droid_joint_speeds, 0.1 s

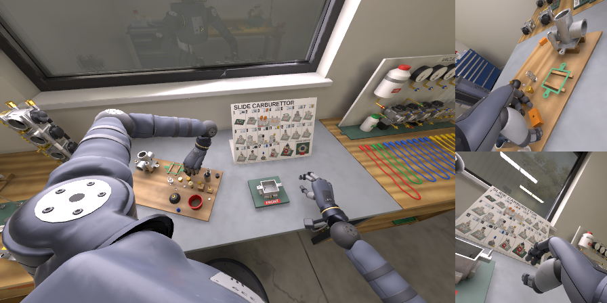R joints 27 39 -60 100 -46 -15 99, 562 -48 71, 52 49 -70, 64 32 70, 23, tips 15 28 125, 24 66 125, 6 65 125, -10 40 66, -21 40 59. L joints 68 61 -95 90 93 -101 -158, 385 401 33, 0 0 -100, 99 -15 0, 28, tips 15 -17 124, 15 -77 125, 6 -43 74, -10 -40 66, -22 -39 60. Torso joints 723. Base. Head 32 48. Camera 117 42 633, 56 36 -74, 54 -84 0

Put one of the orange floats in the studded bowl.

[0.00, 0.00, 0.00, 0.00, 0.00, 0.00, 0.00, 0.76, 0.000, 0.000, 0.000, 0.000, 0.000, 0.000, 0.000, 0.000, 0.000, 0.000, 0.000, 0.000, 0.000, 0.000, 0.000, 0.00, 0.00, 0.00, 0.00, 0.00, 0.00, 0.00, 0.79, 0.000, 0.000, 0.000, 0.000, 0.000, 0.000, 0.000, 0.000, 0.000, 0.000, 0.000, 0.000, 0.000, 0.000, 0.000, 0.000, 0.000, 0.000, 0.00, 0.00, 0.00]
